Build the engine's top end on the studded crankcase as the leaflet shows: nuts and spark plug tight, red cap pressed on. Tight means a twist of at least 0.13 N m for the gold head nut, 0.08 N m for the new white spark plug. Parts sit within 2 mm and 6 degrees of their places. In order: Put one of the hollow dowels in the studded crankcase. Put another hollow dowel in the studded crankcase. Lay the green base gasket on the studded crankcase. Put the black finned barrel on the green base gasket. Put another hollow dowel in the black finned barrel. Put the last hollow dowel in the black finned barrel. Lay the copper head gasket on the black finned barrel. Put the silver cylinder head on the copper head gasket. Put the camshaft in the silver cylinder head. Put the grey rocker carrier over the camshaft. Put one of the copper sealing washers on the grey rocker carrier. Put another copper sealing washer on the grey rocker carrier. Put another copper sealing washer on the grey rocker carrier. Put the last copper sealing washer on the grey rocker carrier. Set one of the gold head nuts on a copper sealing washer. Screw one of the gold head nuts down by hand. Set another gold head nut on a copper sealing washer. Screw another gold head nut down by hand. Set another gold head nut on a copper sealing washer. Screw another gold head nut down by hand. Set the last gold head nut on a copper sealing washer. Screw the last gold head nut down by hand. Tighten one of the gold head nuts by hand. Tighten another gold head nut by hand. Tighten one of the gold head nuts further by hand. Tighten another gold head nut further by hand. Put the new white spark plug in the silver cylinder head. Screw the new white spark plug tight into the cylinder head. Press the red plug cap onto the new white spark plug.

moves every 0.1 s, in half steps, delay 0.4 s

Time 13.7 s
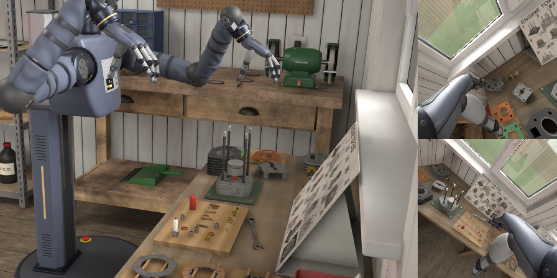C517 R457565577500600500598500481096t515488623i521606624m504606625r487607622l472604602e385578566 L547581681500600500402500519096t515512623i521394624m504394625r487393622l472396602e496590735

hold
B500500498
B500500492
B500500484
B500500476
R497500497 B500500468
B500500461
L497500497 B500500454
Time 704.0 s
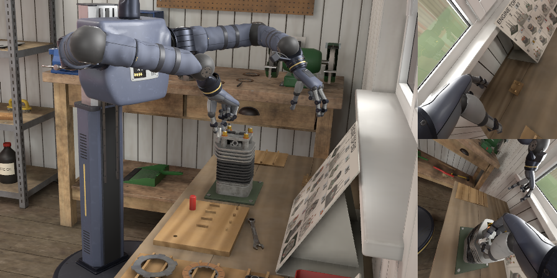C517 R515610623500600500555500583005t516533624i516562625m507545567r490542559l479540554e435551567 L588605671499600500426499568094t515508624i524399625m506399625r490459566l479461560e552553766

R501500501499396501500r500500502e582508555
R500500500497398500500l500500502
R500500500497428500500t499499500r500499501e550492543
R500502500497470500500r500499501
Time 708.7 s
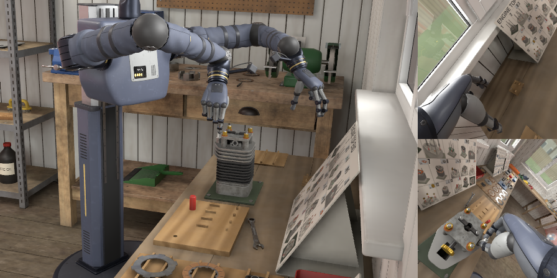C517 R515610622500600500473500404000t516536624i516556625m506545563r490542556l478542551e469535596 L589605671499600500426499568094t515508624i524399625m506399625r490459566l479461560e552553766

Rt503513496i502489497r500501500
Rt502509497i501492497
Rt500502499i500498499r500500499
Rt500499500i500501499r500499500
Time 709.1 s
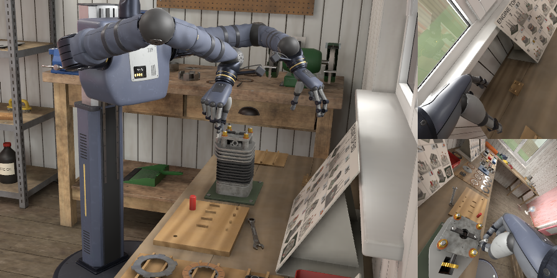C517 R515610622500600500457500410000t516536624i516556625m506545563r490542556l478542551e470534598 L589605671499600500426499568094t515508624i524399625m506399625r490459566l479461560e552553766

Rt500498500i500502500
hold
hold
hold
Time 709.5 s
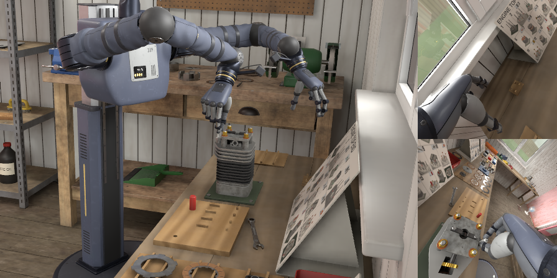C517 R515610622500600500457500410001t516535624i516556625m506545563r490543556l478542551e470534598 L589605671499600500426499568094t515508624i524399625m506399625r490459566l479461560e552553766

hold
R500500500500490500500
R500500500500452500500
R500500500500414500500
R499498499500398500500
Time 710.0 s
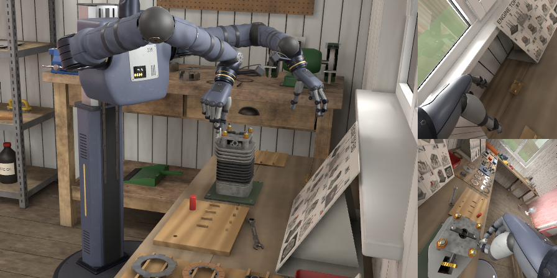C517 R515610622500600500458500409003t516533624i516558625m506545563r490542556l478542551e470534598 L588605671499600500426499568094t515508624i524399625m506399625r490459566l479461560e552553766

R499498499501398499500e445476453
R499500501501398499500
R499500501500398500500e430494443
R500500500500398500500
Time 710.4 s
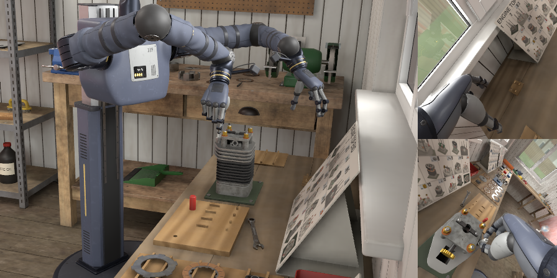C517 R515610623500600500502500400003t516533624i516558625m506545563r490542556l478542551e464531592 L589605671499600500426499568094t515508624i524399625m506399625r490459566l479461560e552553766

R500500500501398501500e418506442
R499500499501400501500
R499500501501404499500e431508463
R499502501501420499500i500499499e454492483
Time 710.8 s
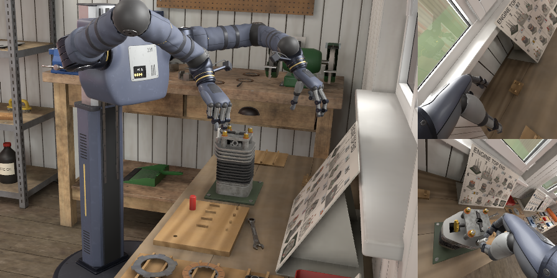C517 R515610623500600500572500431003t516533624i516559625m506545563r490542556l478542551e449529580 L588605671499600500426499568094t515508624i524399625m506399625r490459566l479461560e552553766

R499500501501436499500
R500500500501442501500i500498499
R500500500501444501500i500497499
R501498499501446499500e488546478
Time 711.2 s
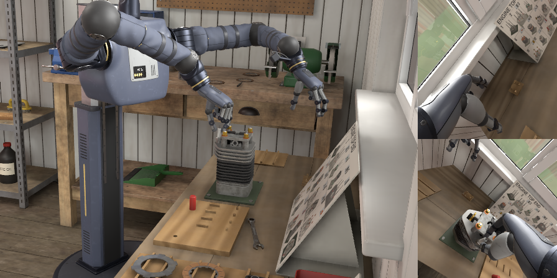C517 R515610622500600500600500498004t516534624i516560625m506545563r490542556l478542551e435529572 L588605671499600500426499568094t515508624i524399625m506399625r490459566l479461560e552553766

R501500499500446497500e488582468
R499500499500446500500
R499500499500438500500i500498500
R500500500500426500500
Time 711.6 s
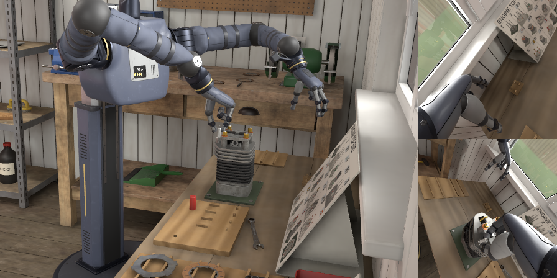C517 R515610623499600500591501541004t516533624i516559624m506545563r490542556l478542551e432533570 L588605671499600500426499568094t515508624i524399625m506399625r490459566l479461560e552553766

R500502500500418500500
R499502499500408500500e555546517
R500500500500400500500
R500500500500398500500e583518542
